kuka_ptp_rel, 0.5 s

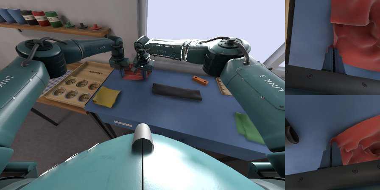R joints 94 3 -104 57 -91 76 -105, 600 -11 833, 22 -6 -97, 33 94 2, 2. L joints 94 12 -111 45 -74 76 22, 633 137 814, 6 -1 -100, -15 -99 0, 2. Torso joints 285. Base. Head 0 49. Camera 107 0 1210, 66 0 -75, 0 -100 0

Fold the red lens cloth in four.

R: PTP_REL {A1 1.03, A2 0.82, A3 0.26, A4 2.45, A5 0.17, A6 0.69, A7 1.44}
R: GRIP(0.0)
L: PTP_REL {A1 2.84, A2 2.02, A3 0.37, A4 4.17, A5 0.06, A6 1.35, A7 1.87}
L: GRIP(0.0)
